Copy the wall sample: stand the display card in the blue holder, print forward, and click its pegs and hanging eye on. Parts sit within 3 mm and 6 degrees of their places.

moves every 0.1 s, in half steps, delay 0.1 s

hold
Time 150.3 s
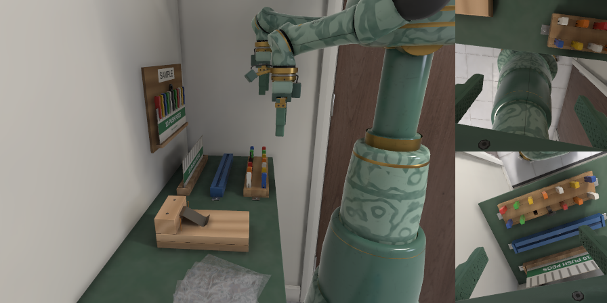C520 R532529487500600499476499403110e605475485 L537546428500600501524500597110e579475370

Le492500494
Le479498485
Le472498481
hold
hold
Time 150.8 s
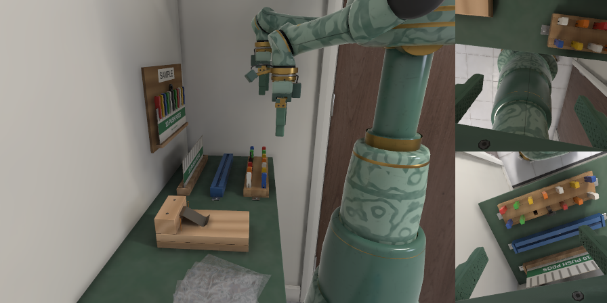C520 R532529487500600499476499403110e605475485 L537546428499600500524500597110e575474368

hold
B500501501
B501504508
B504509519
R499498496 B506515532
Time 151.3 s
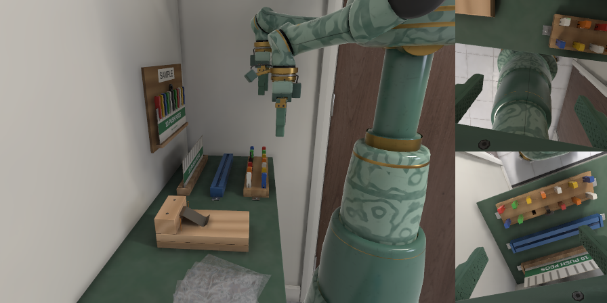C520 R531529485500600499478499402110e604475484 L536546426499600500522500598110e575474367

L497500495 B508521545
B510527556
B511531565
B512533570
B513536576
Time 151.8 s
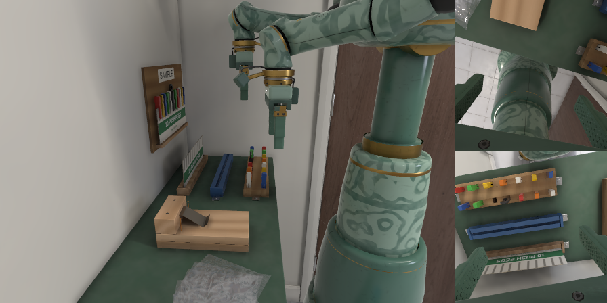C520 R509529452500600499500499400110e580475467 L527546396500600500500500600110e579474346

B513537577
B513537576
B512535573
B511532567
B510528558
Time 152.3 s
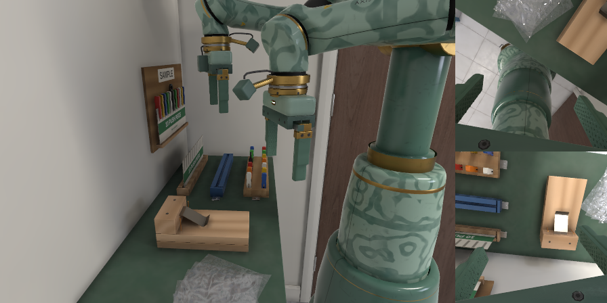C520 R494529410501600499525499403110e561475446 L526546360500600501475499597110e587474327

B509523548
B507518538
B505512525
B502505511
hold
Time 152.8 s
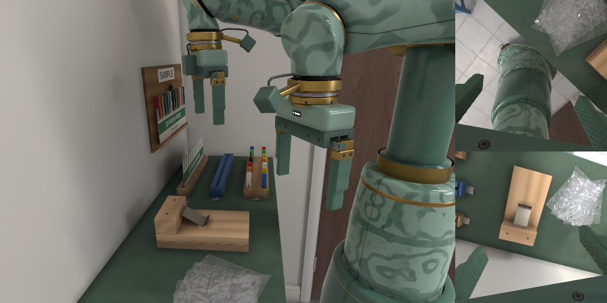C520 R491529385501600500538499408110e551475428 L530546340499600501462499592110e596474315

hold
hold
hold
hold
R501502498 L501502498
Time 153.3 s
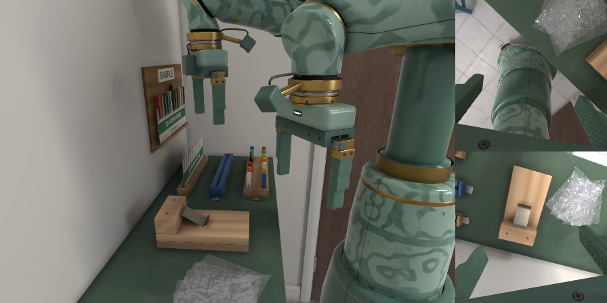C520 R491529386501600499538499408110e551475427 L530546341499600500462499592110e596474315

R501510503e500510500 L501510503e500510500
R501522503e500526500 L501522503e500526500
R500536500e500538500 L500536500e500538500
R500546500e499542502 L501546498e498542499
R500552500e499542502 L500552500e496542500
